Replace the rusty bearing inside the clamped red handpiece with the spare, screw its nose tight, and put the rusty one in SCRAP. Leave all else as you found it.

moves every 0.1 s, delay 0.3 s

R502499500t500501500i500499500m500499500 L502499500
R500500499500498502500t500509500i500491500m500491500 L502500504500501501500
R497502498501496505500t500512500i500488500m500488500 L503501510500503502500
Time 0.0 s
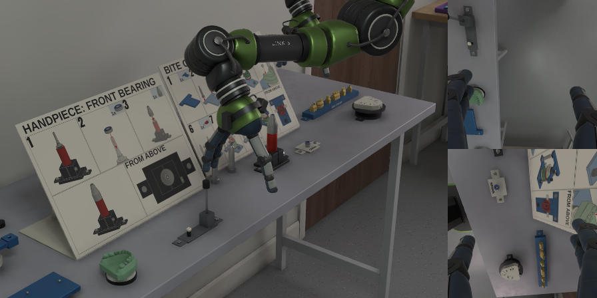C523 R554650731500600500424500565126t500425646i512574647m488574647e623571727 L507646559500600500576500435126t500575645i512426647m488426647e572589606

R490505495502490510500t500511500i500489500m500489500 L507503522499507503500
R484507492503483515500t500510499i500490499m500490499 L511505535498511505500
R480508487504474519500t500511500i500489500m500489500 L518505548498515507500
R481509482505467521500t500511500i500489500m500489500 L525503559498518508500
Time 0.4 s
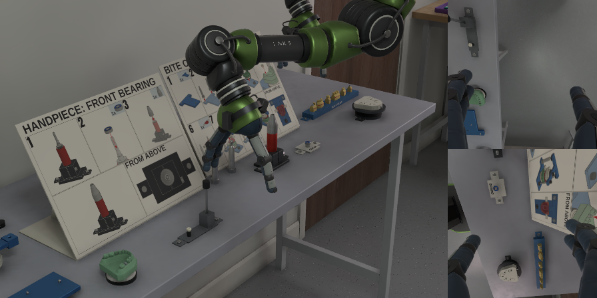C523 R552651731496600501422497562108t500436646i512562647m488562647e623572726 L507647561499600500574501433126t500575645i512426647m488426647e574591607

R486508478505461519500t500512500i500488500m500488500 L534499564498520508500
R494506474505456516500t500511500i500489500m500489500 L540495566499520507500
R502504472506454512500t500504500i500497500m500497500 L545491564499521506500
R509503470506453509500t500517498i500487499m500487499 L548487561499521506500
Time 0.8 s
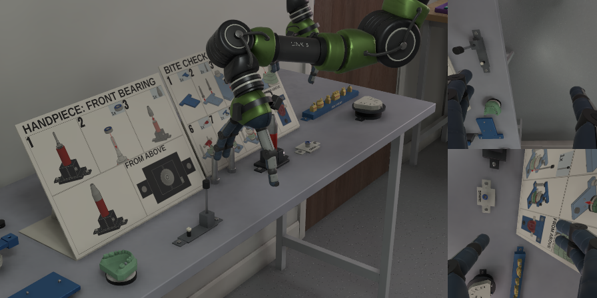C523 R545654726476597501409477535083t500449646i512549647m488549647e627577722 L513648577491600498561504421126t500575645i512426647m488426647e590600618

R514502471507453506500t500504500i500497500m500497500 L551483558499522505500
R519501472508453503500t500517497i500486498m500486498 L553480556499522505500
R523500474509452501500t500495500i500503500m500503500 L555477554499524504500
R526499476509452500500 L556475552499526503500
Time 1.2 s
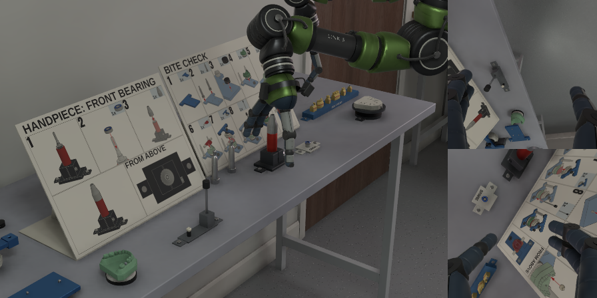C523 R546655717467594492407466486058t500463645i512539646m488539646e634584716 L526645597484599499542506409126t500575645i512426647m488426647e612607627

R528498479510453499500t500491501 L556475551499529501500
R530497482511453497500 L556477550499533499500
R530496485512456496500i500501500m500501500 L554483551498537496500
R529496489512459495500 L551491551496541492500
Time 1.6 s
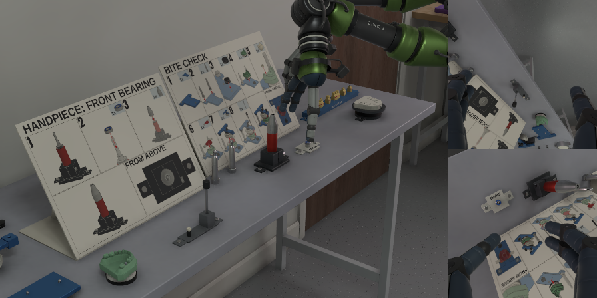C523 R553655709472595484427469440064t500459645i512540646m488540646e642591711 L543638613480598502516505401126t500575645i512426647m488426647e634607629

R525496493511467496500 L545500549495543490500
R520496496509475496500 L538507544494542488500
R513496499506484498500 L529511535494536489500
R508498499 L521511526495527491500
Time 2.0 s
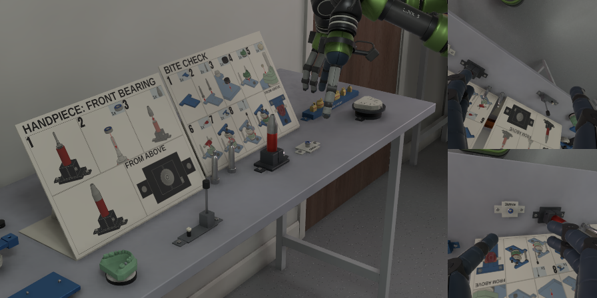C523 R562654705483598486460481410066t500458645i512541646m488541646e650595707 L559634629488599505475502403126t500575645i512426647m488426647e650604622

L513509516497517494500
L507505508498509497500
L504502503
L503500501500502500500
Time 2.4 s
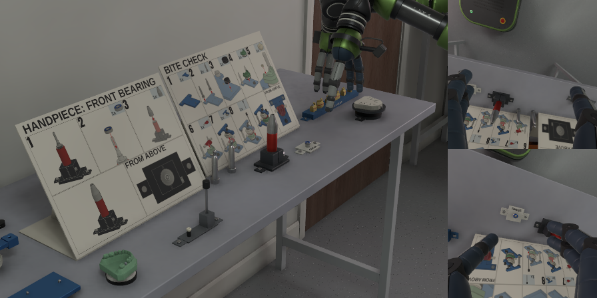C523 R565653705487599489473486405066t500458645i512541646m488541646e653597707 L567637638499600501445500417126t500575645i512426647m488426647e652602615

hold
hold
hold
hold
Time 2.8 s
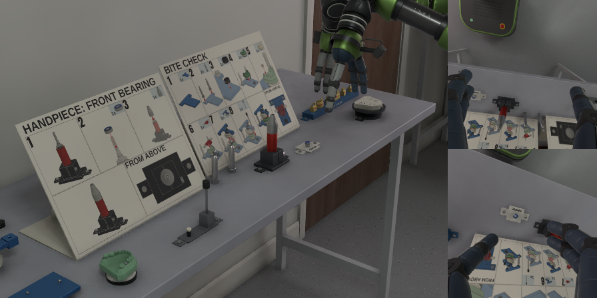C523 R565653705487599489473486405066t500458645i512541646m488541646e653597707 L568638639500600500442500419126t500575645i512426647m488426647e652602614

hold
R502499501 L502499501
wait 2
R502499500
R502499500
hold
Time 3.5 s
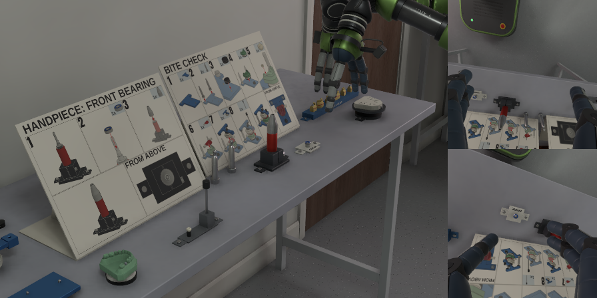C523 R565653705487599489473486405066t500458645i512541646m488541646e653597707 L568638639500600500442500419126t500575645i512426647m488426647e652602614

hold
B500501500
B503508500
B507521500
B512535500
B515545500
B518552500
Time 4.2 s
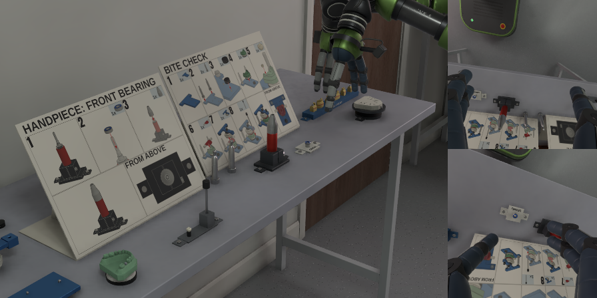C523 R563653704486598489473486405066t500458645i512541646m488541646e650597705 L566637638500600500442500419126t500575645i512426647m488426647e649602612

B519554500
B518552499
B516545499
B512535500
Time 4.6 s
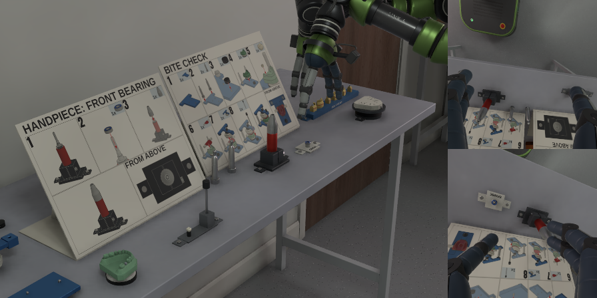C523 R543653692487599489473486405066t500458645i512541646m488541646e631597694 L546638626500600500442501419126t500575645i512426647m488426647e630602602

B507521500
hold
hold
hold
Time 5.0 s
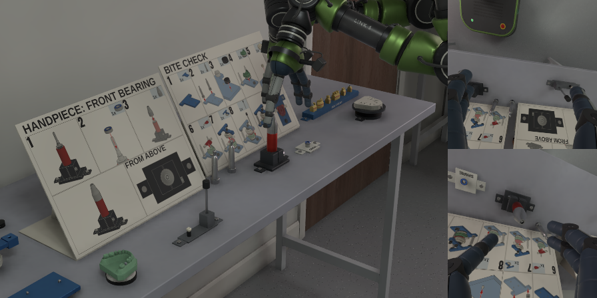C523 R529653684487599490473486405066t500458645i512541646m488541646e618598686 L531638618501600500442501419126t500575645i512426647m488426647e617602593

hold
hold
R497500498500500499500
hold
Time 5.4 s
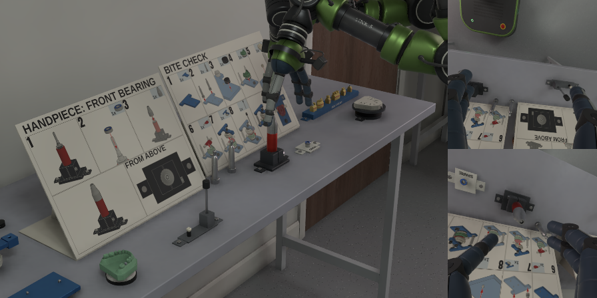C523 R531653685486598489473486405066t500458645i512541646m488541646e618597686 L533637619500600500441500419126t500575645i512426647m488426647e617602593

hold
hold
hold
hold
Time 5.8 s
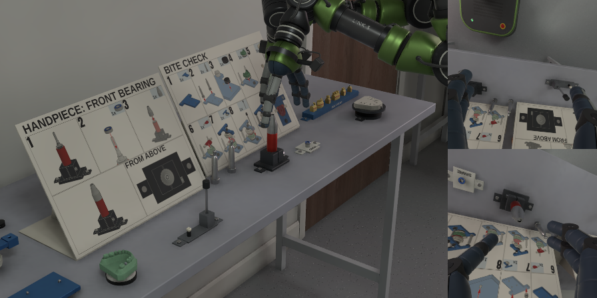C523 R529653684488599489473486405066t500458645i512541646m488541646e617597686 L532638618501600500442501419126t500575645i512426647m488426647e616602593

hold
hold
R501505499501500498500t500506500i500494500m500494500
R501511498502500495500t500512500i500488500m500488500
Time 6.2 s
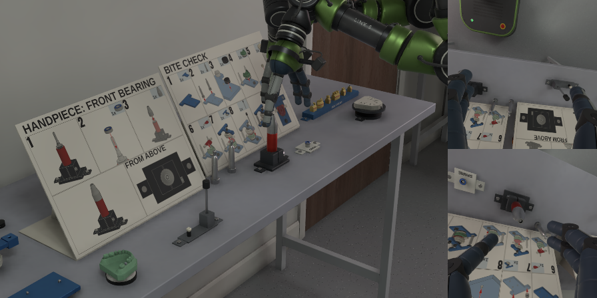C523 R530653684487599489473486405066t500458645i512541646m488541646e617597686 L532638619500600500441500419126t500575645i512426647m488426647e617602593

R502520498503500493500t500512500i500488500m500488500
R501527497504500491500t500501500i500499500m500499500
R502533498503500493500t500509498i500493499m500493499
R501535498t500503500i500497500m500497500
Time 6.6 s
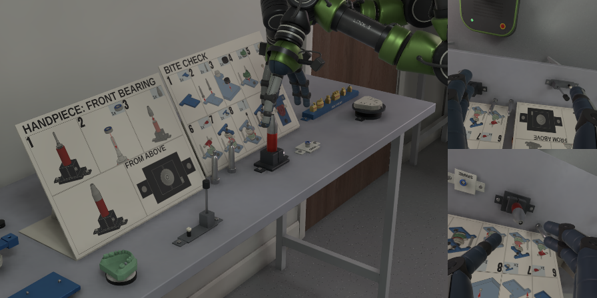C523 R530656684491599491472489405047t500468645i512532647m488532647e615596685 L532638618500600500442500419126t500575645i512426647m488426647e617602593

R502534499t500510498i500492499m500492499
R502531500t500518494i500485496m500485496
R502524500t500505501i500494501m500494501
R501516500t500506502i500491501m500491501
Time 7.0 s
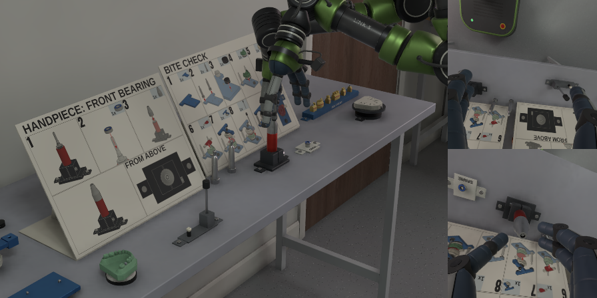C523 R530666683498600493471493404037t500473645i512527646m488527646e610592684 L532638618500600500441500419126t500575645i512426647m488426647e617602593

R501509499t500497502i500502501m500502501
Rt500500499i500501499m500501499
R501501500500499500500t500507498i500495499m500496499
Rt500508498i500494499m500494499
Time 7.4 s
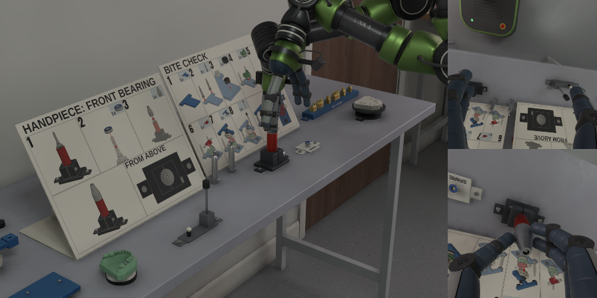C523 R530673684498600493471493404020t500481645i512518646m488518646e608591683 L532638619500600500441500419126t500575645i512426647m488426647e617602593

Rt500509498i500493499m500494499
R501499500500500500500t500509498m500495499
Rt500509497i500493498m500494498
Rt500510497i500492498
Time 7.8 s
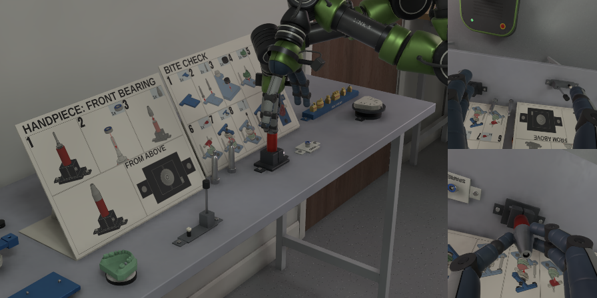C523 R530673684498600493472493404018t500482644i512518646m488517646e608591683 L532638619500600500442500419126t500575645i512426647m488426647e617602593

R501500499500498500500t500511497m500493498 Lt500496500i500504500m500504500
R500500499500488500500t500512496i500491497m500492498 Lt500488500i500512500m500512500
R500500499500475500500 Lt500488500i500512500m500512500
R500500499500459500500t500513495i500490496m500492497 Lt500489500i500511500m500511500
R500500499500446501500t500514494i500489496m500491497 Lt500489500i500511500m500511500
R501500499500438500500 Lt500489500i500511500m500511500
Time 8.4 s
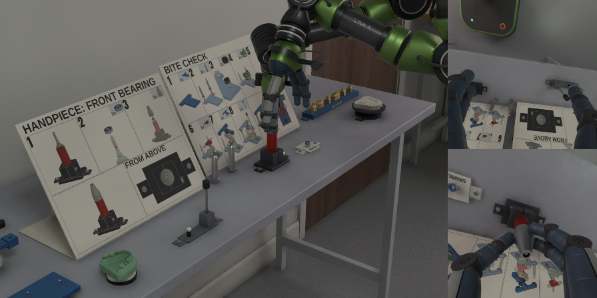C523 R530673684499600493477493403018t500482645i512517646m488516646e609592683 L532638619500600500441500419116t500568646i512434647m488434647e617602593

R502499499500434500500t500516494i500487496 Lt500489500i500511500m500511500
R502499499500433501500 Lt500489500i500511500m500511500
R502499500500434501500t500513495i500489496m500495498 Lt500489500i500511500m500511500
R502499500500440502500t500504499i500497499m500498500 Lt500489500i500511500m500511500
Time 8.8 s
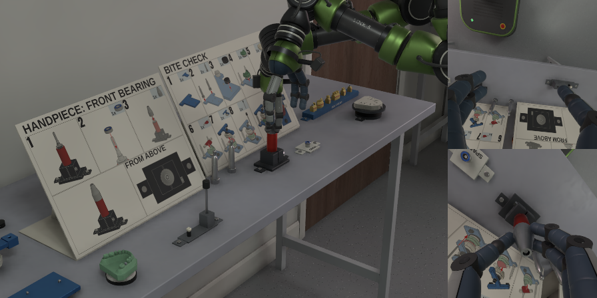C523 R529673683503600493530492405016t500482644i512518646m488513645e617597685 L532638619500600500442500419089t500554646i512447647m488447647e617602593

R502499501501450502500t500499500i500501500m500501500 Lt500489500i500512500m500512500
R502499501502467504500t500498500i500502500m500502500 Lt500488500i500512500m500512500
R502500501503483506500t500497500i500503500m500503500 Lt500488500i500512500m500512500
R504502501507497513500t500496500i500504500m500504500 Lt500488500i500512500m500512500
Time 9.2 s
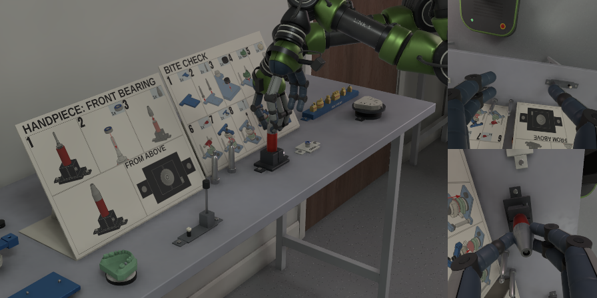C523 R529673683507600495583492445017t500482645i512518646m488514645e625601687 L532638618500600500442500419064t500541646i512460647m488460647e617602593

R504504500510505519500t500490500i500509500m500512500 Lt500496499i500503499m500503499
R506506499513509526500t500492500m500514500 Lt500485495i500512497m500512497
R506506498514511530500t500494501m500510501 Lt500497499i500503499m500503499
R506506497514510530500m500504501 Lt500487496i500511498m500511498
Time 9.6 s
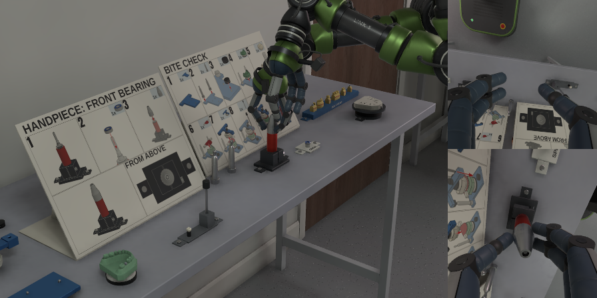C523 R529674683500600501593501462025t500478645i512522646m488519646e631603688 L532638618500600500442500419036t500527646i512474647m488474647e616602593

R504505497513509528500 Lt500502502i500500501m500500501
R502503497509506520500m500499500 Lt500494499i500505499m500505499
R501501498505503512500 Lt500486494i500512496m500512496
Lt500504501i500498501m500498501
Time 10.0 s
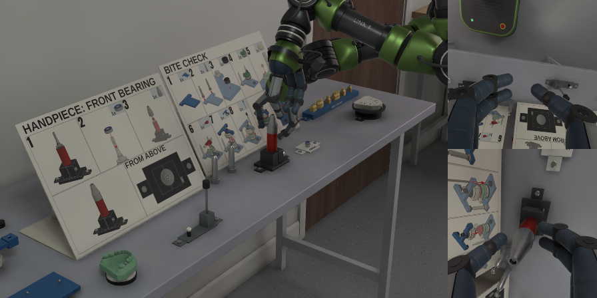C523 R530676683472594517583533455042t500470646i512529646m488530647e641606687 L532638618500600500442500419018t500517643i512481645m488481645e616602593

Lt500508503
hold
hold
R505499489
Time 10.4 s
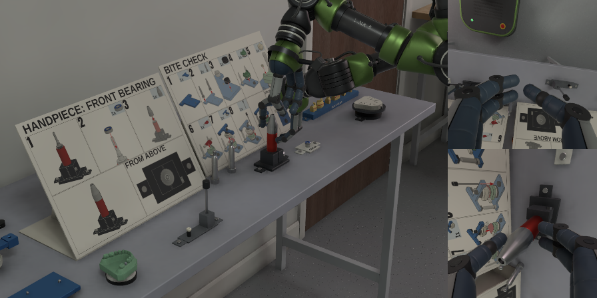C523 R530676683460588524576547454042t500470646i512529646m488529647e643606686 L532638618500600500441500419010t500513642i512486644m488486644e616602593

R508499479
R515499475
R521499479
R527500490
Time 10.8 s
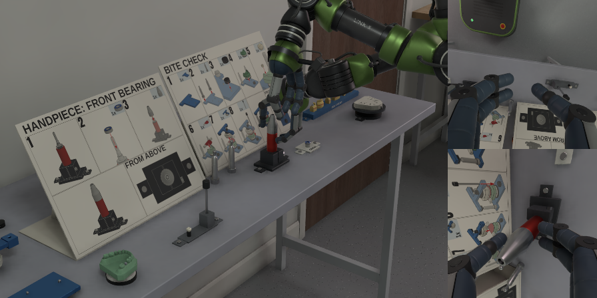C523 R530676682460588524575547454042t500470646i512529646m488529646e643606686 L532638619500600500442500419024t500521645i512480646m488480646e616602593

R529500502t500505499
R525500517t500507498
R517501529
R505502535t500502499
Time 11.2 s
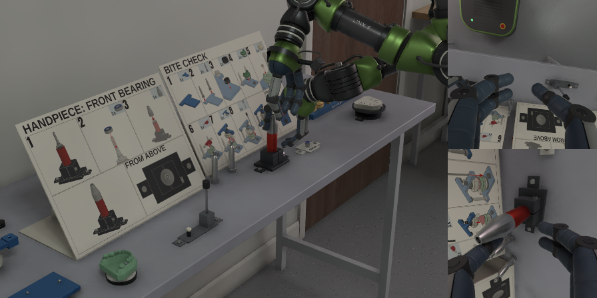C523 R535676675460588524576547455047t500465646i512529646m488529647e647607686 L532638618501600500442501419024t500521645i512480646m488480646e616602593

R488501528t500496501
R476500513t500493502
R472500498t500492502
R477499483t500492502
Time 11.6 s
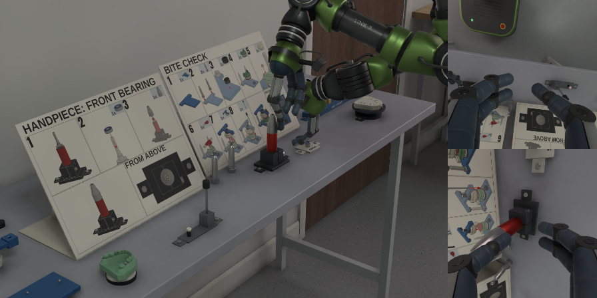C523 R540676681460588524576547455035t500477643i512529646m488529646e652607689 L533638618500600500441500419024t500521645i512480646m488480646e616602593

R486498473
R502498472
R516498478
R525499491t500503500
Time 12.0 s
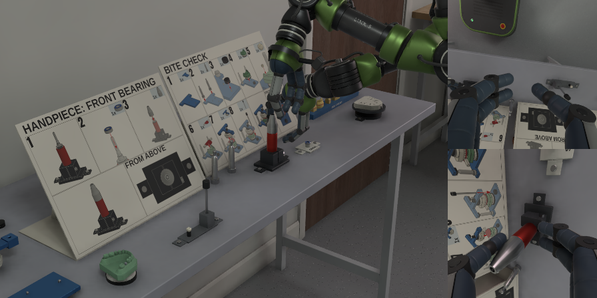C523 R533676682460588524575547454045t500467646i512529646m488529646e644606686 L532638619500600500441500419024t500521645i512480646m488480646e616602594

R528500504t500505499
R523500518t500506499
R516501529t500505499
R504503535
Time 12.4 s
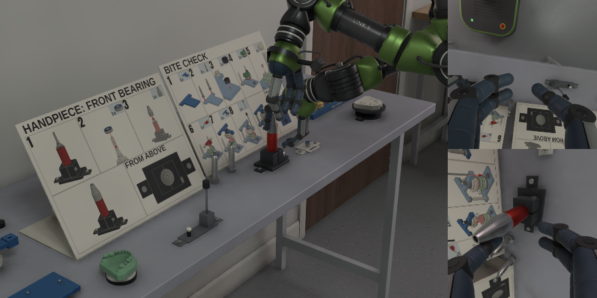C523 R535676674460588524576547455047t500465646i512529646m488529646e647607686 L532638618500600500442501419024t500521645i512480646m488480646e616602593

R487501528t500496501
R476500514t500493502
R471500499t500491502
R476499484t500491502
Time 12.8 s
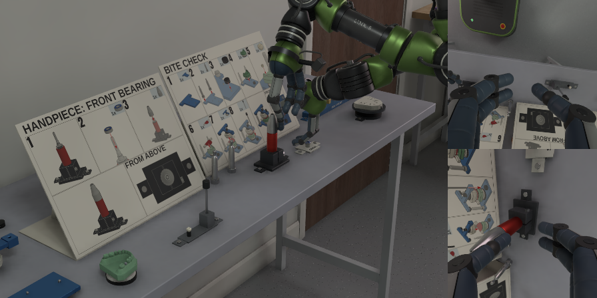C523 R540676681460588524576547455034t500478644i512529646m488529646e652607689 L533638618500600500441500419024t500521645i512480646m488480646e616602593

R486498473t500494501
R502498472
R516498478
R525499491t500502499
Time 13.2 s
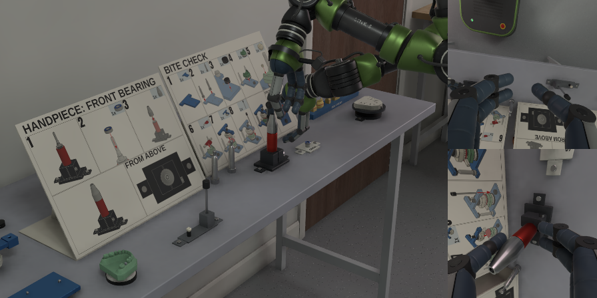C523 R532676682460588524575547454045t500467646i512529646m488529646e644606686 L532638619500600500441500419024t500521645i512480646m488480646e616602594

R528500504t500504499
R523500518t500507499
R516501529t500505499
R504503535t500503500
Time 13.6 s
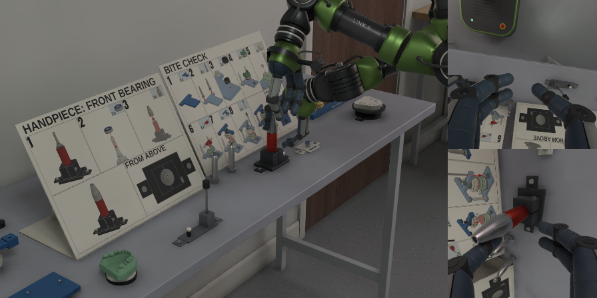C523 R535676674460588524576547455048t500464646i512529646m488529646e647607686 L532638618500600500442501419024t500521645i512480646m488480646e616602593

R488502530t500496501
R473500517t500493502
R465499504t500491502
R470499497t500491502
